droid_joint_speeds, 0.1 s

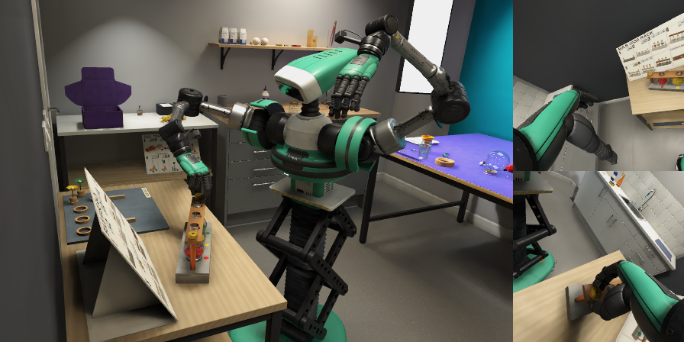R joints 123 59 -117 106 -46 62 118, 436 -152 145, 0 -1 -100, -10 99 -1, 25, tips 16 27 124, 23 67 125, 6 67 125, -10 42 56, -22 41 51. L joints 19 125 34 101 121 -88 28, 370 303 485, 0 0 -100, -100 0 0, 96, tips 15 12 123, 21 -106 124, 4 -106 125, -13 -107 122, -28 -104 102. Torso joints 254. Base. Camera 1289 769 656, -74 -59 -32, -64 77 5

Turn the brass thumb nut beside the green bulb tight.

[-0.37, -0.61, 0.32, -0.74, 0.26, 1.20, -1.63, 0.72, -0.011, -0.012, 0.000, 0.000, 0.000, 0.000, 0.000, 0.015, 0.000, 0.002, -0.003, 0.031, -0.008, 0.008, 0.024, 0.00, 0.00, 0.00, 0.00, 0.00, 0.00, 0.00, 0.00, 0.000, 0.000, 0.000, 0.000, 0.000, 0.000, 0.000, 0.000, 0.000, 0.000, 0.000, 0.000, 0.000, 0.000, 0.000, 0.000, 0.000, 0.000, 0.00]
